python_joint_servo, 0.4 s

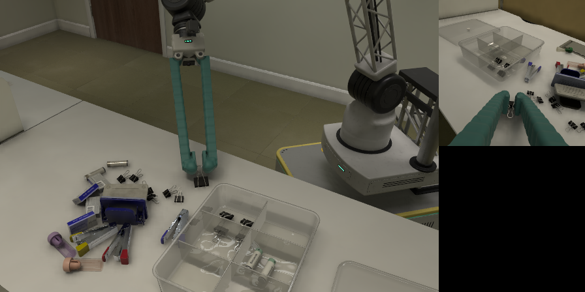R joints -10 19 109 63 56 -114, 782 440 43, 6 77 -64, 100 -9 0, 11. Torso joints 61. Camera 900 1154 592, -18 -80 -57, -98 22 0
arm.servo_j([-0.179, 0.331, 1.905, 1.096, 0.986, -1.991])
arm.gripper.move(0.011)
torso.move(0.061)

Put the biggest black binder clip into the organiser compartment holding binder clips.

arm.servo_j([-0.180, 0.320, 1.890, 1.082, 0.997, -1.964])
arm.gripper.move(0.007)
